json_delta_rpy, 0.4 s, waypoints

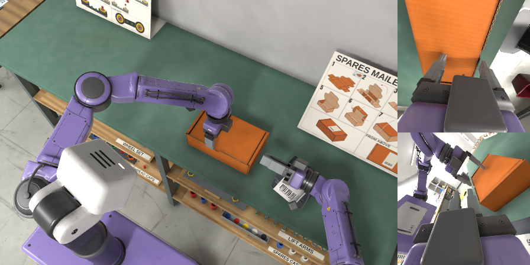R 522 -157 146, 1 100 -1, 71 -1 -71, 19. L 544 27 97, 0 0 -100, -100 0 0, 79. Base. Camera 37 -247 1131, 41 28 -87, 52 -85 -3

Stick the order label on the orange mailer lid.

{"right": {"position": {"x": -30.1, "y": -26.8, "z": 1.2}, "rotation": {"roll": -35.7, "pitch": -12.4, "yaw": 4.2}, "grip": 0.28}, "left": {"position": {"x": 53.5, "y": 84.8, "z": 38.0}, "rotation": {"roll": -0.1, "pitch": 0.2, "yaw": 0.0}, "grip": 0.30}}
